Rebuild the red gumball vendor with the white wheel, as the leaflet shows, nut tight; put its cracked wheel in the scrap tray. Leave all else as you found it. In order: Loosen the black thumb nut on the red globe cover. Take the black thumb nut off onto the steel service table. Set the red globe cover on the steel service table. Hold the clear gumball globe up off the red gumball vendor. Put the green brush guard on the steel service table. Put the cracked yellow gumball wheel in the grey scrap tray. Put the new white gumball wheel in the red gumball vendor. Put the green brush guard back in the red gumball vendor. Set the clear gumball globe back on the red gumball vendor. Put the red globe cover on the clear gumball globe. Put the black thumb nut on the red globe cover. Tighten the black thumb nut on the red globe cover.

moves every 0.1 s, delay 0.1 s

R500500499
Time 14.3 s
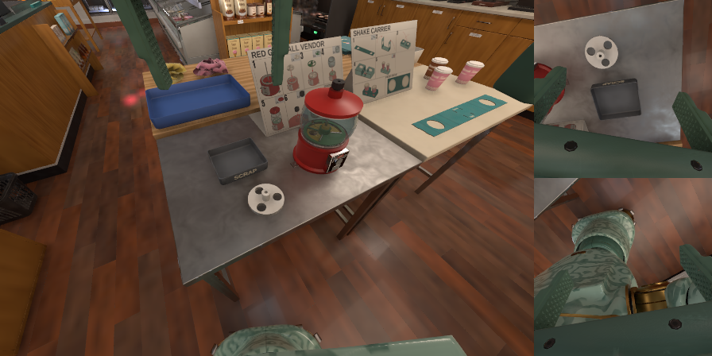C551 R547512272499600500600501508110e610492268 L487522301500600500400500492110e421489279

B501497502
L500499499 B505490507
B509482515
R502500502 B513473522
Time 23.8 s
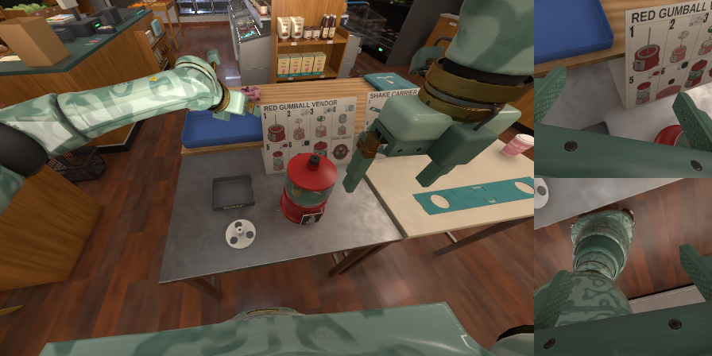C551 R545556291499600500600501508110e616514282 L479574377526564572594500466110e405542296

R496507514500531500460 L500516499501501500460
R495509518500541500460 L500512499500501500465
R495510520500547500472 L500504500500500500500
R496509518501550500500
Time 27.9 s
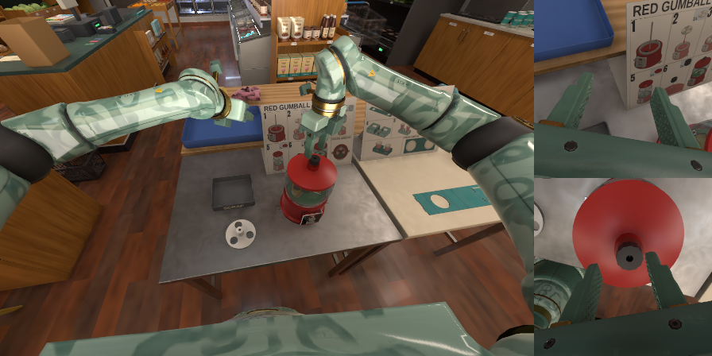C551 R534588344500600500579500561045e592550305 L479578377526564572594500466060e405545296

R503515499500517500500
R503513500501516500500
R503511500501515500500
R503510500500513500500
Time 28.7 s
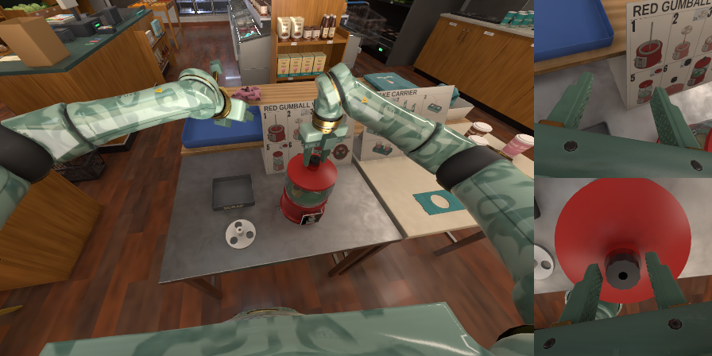C551 R536597345500600500597500525045e591561302 L479578377526564572594500466060e405545296

hold
hold
R500499500
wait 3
R500499499500499500460
R500499499500500500460
R500499500500500500466
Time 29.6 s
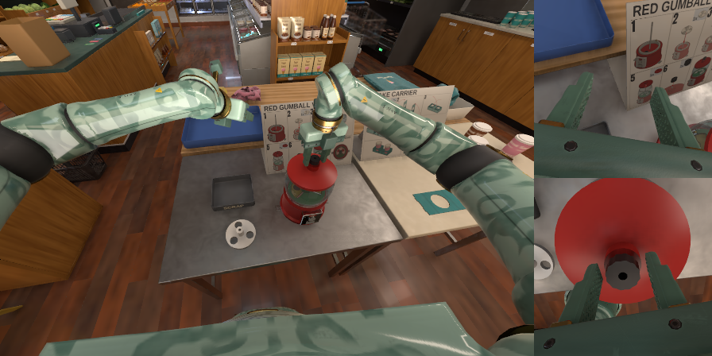C551 R536597345500600500597500526034e591561302 L479578377526564572594500466060e405545296

hold
R500499499500487500500
R501499499500464500500
R501499499500449500500
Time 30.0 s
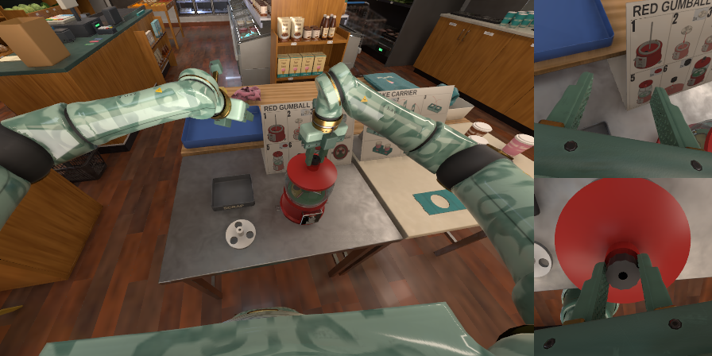C551 R536597345500600500594500533030e592560302 L479578377526564572594500466060e405545296

R502500499499444500500
R502500499499443499500
R503500500499443499500
R503500500499444499500
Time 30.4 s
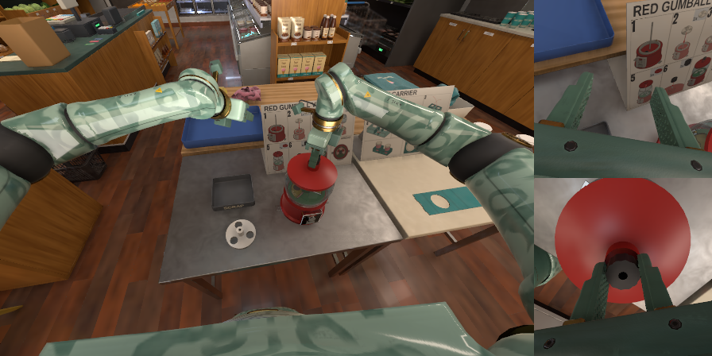C551 R536597345499600500540500591030e594554303 L479578378526564572594500466060e406545296

R503500500500444499500
R504500501500443499500
R504500501499443499500
R504500501500444499500
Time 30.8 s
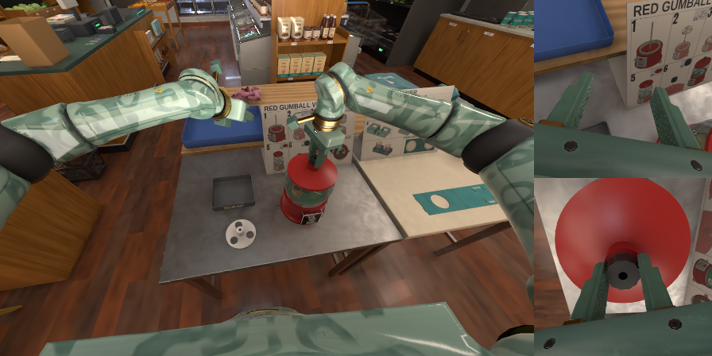C551 R536597345499600500457500590030e595548303 L479578378526564572594500466060e406545296

R504500502500444499500
R504500502500443499500
R504500502500443499500
R503500503500444499500
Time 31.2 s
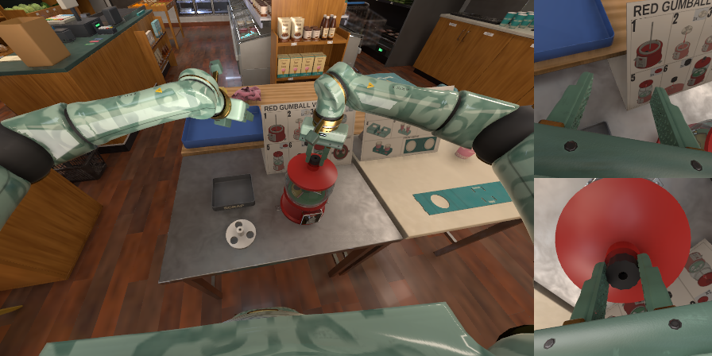C551 R536597345499600500403499526030e596543304 L479578378526564572594500466060e406545296

R503500503500443499500
R503500503500443499500
R503500503501444499500
R502500503501443499500
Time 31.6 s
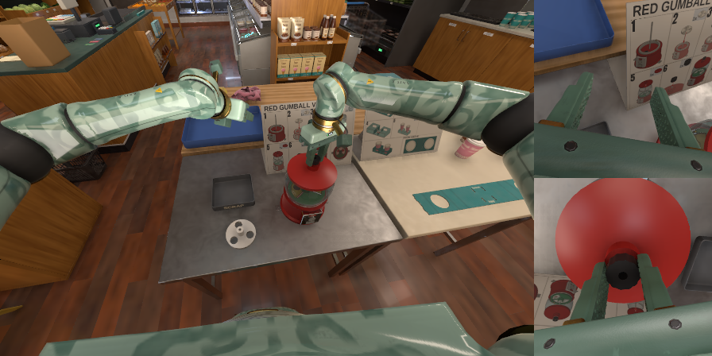C551 R536597345499600499417499444030e595538304 L479578378526564572594500466060e406545297

R502500503501443499500
R502500502500443499500
R502500502500444499500
R501500502500444500500
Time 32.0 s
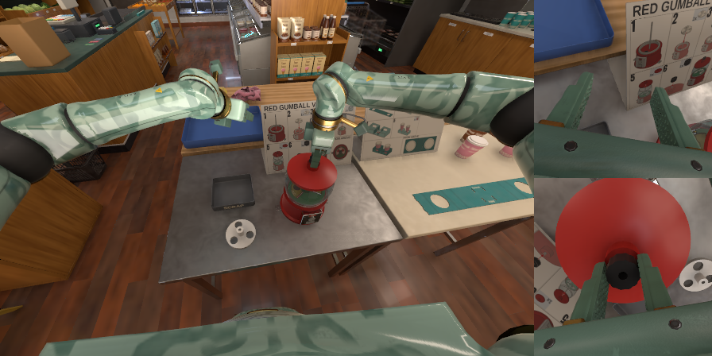C551 R536597345500600500489500401030e595534304 L479578378526564572594500466060e406545296

R501500502500444500500
R501500501500443500500
R502500501500443500500
R502500500500443500500
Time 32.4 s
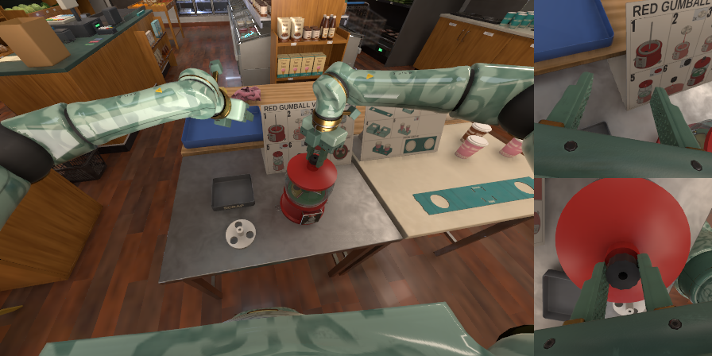C551 R536597345499600500567500426030e594530304 L479578378526564572594500466060e406545296

R502500500500444499500
R502500500500443499500
R503500500500443499500
R503500500500457499500
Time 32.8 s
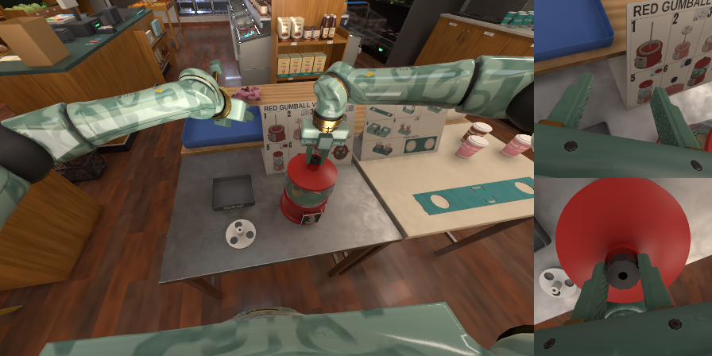C551 R536597345499600500600501504030e594527304 L479578378526564572594500466060e406545296

R503500499500479499500
hold
hold
hold
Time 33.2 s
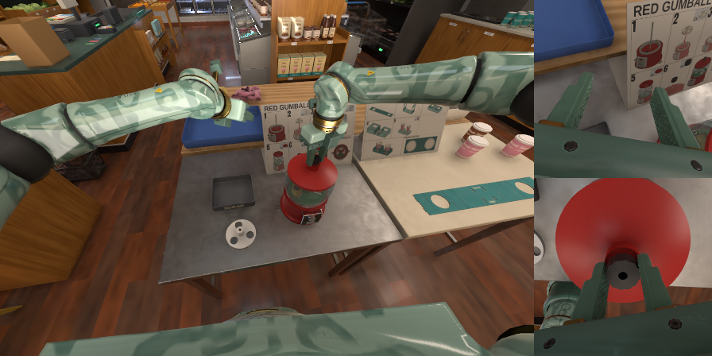C551 R536597345499600500590501543030e594526303 L479578377526564572594500466060e406545296

R503500499500501499515
hold
hold
hold
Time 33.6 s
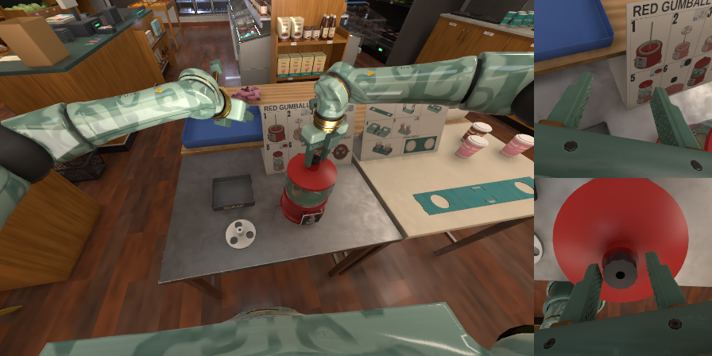C551 R536597345499600500591500542045e593526304 L479578378526564572594500466060e405545296

R499499500500513500500
R500499500500535500500
R500500500500551500500
R500500500501556500500
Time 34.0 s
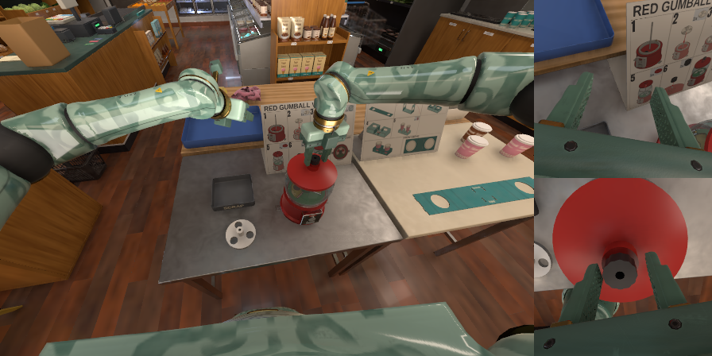C551 R536597345500600500598500518045e594526304 L479578378526564572594500466060e405545296

R500500500501557500500
R500499500501556500500
R500499500500556500500
R500499500501556501500e503511500
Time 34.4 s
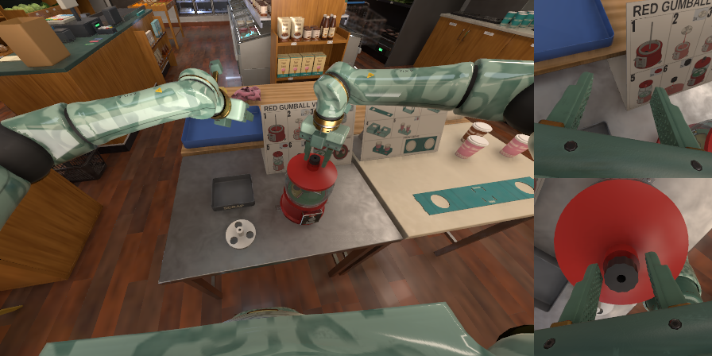C551 R536597345500600500578500438045e594529304 L479578377526564572594500466060e405545296

R500500499501556500500
R500500499501557500500
R500500500501556500500
R500500500500556500500
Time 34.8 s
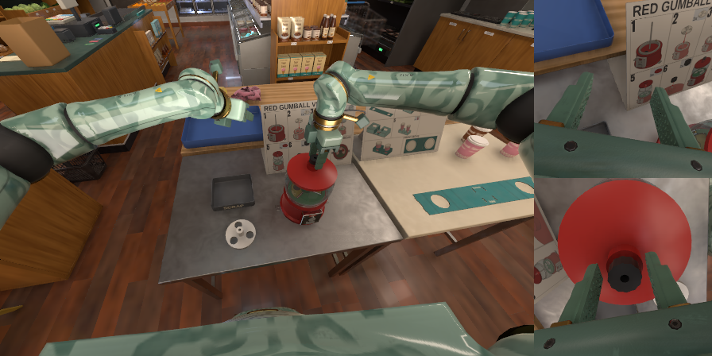C551 R536597345500600500504500400045e595533304 L479578377526564572594500466060e405545296

R500500500500556500500
R500499499501556500500
R500499499501557500500
R499499499501557500500
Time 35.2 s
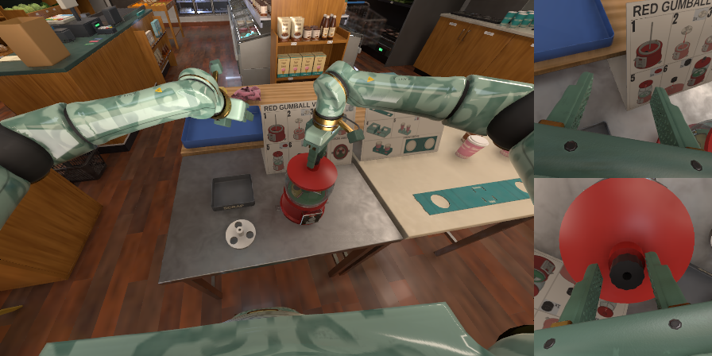C551 R536597345500600500427500432045e595537304 L479578377526564572594500466060e405545296

R500500499501556500500
R500500499501556500500
R500500500500556500500
R500500500500556500500
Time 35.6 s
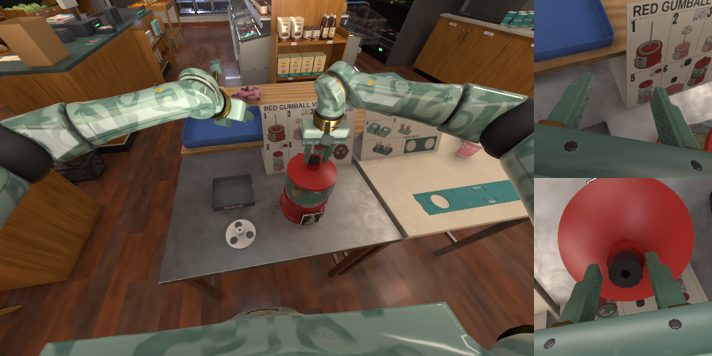C551 R536597345500600500401500511045e595541304 L479578377526564572594500466060e405545296

R499499499501556500500
R499500499501556500500
R500500499500557500500
R500499500500556500500
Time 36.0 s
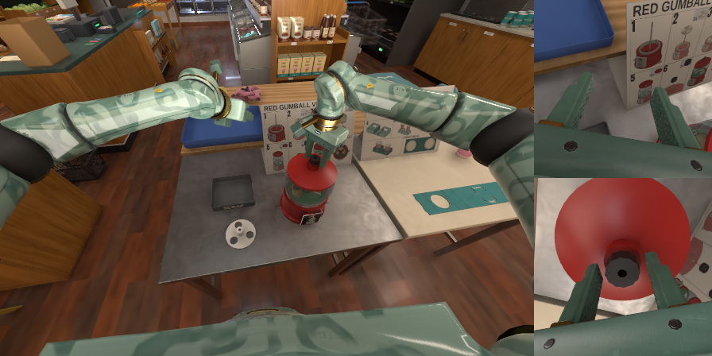C551 R536597345500600500444500583045e595545304 L479578377526564572594500466060e405545296

R500499500501556500500
R500500499501556500500e497516499
R500500499500557500500
R499500499500557500500
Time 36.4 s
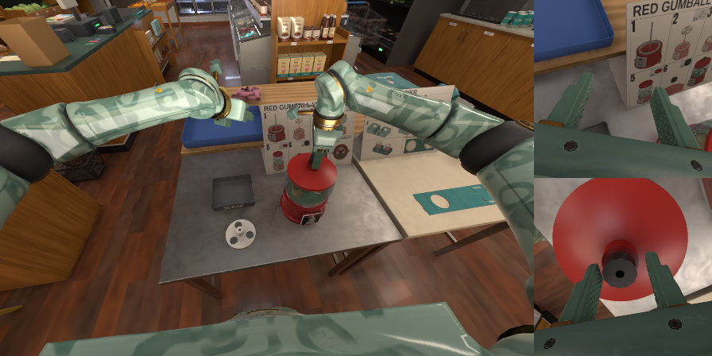C551 R536597345500600500526500597045e594551303 L479578377526564572594500466060e405545296

R499500500501555500500
R500499499501553500500
R500499499500543500500e494518498
R500500499500524500500 L500499499
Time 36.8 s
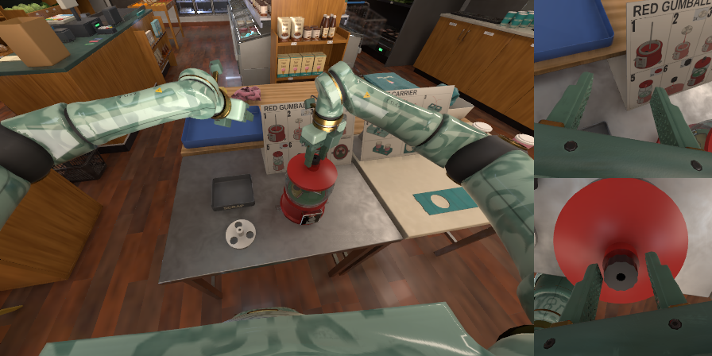C551 R536597345500600500589500545045e593557303 L479578377526564572594500466060e405545296

hold
R500500500500500500500
hold
hold
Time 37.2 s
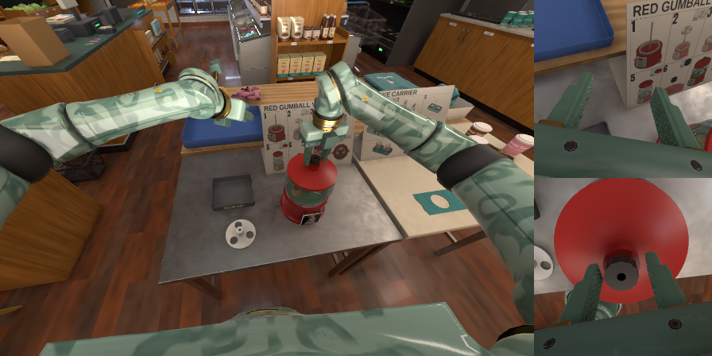C551 R536597345500600500597500525045e591560302 L479578377526564572594500466060e405545296

R500499499500500500460
R500499499500500500460
R500499499500500500463
hold
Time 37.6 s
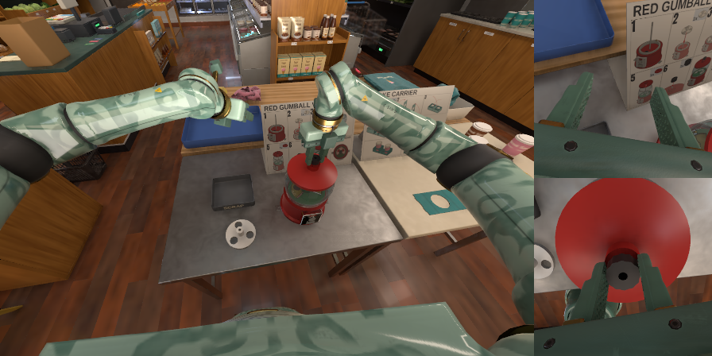C551 R536597345500600499597501525030e591560302 L479578377526564572594500466060e405545296

R501499501501491500500
R501499501500468500500
R502499501500450500500
R502499501500444500500e506481502
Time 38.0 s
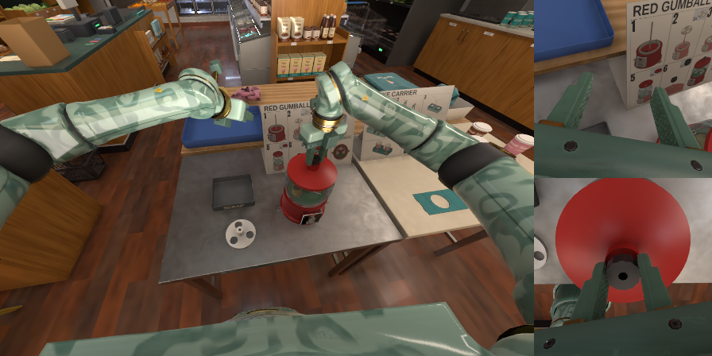C551 R536597345500600500589501546030e592559303 L479578377526564572594500466060e405545296

R502499501500443499500
R502499501500444499500
R502499501500443499500
R502499501500443499500
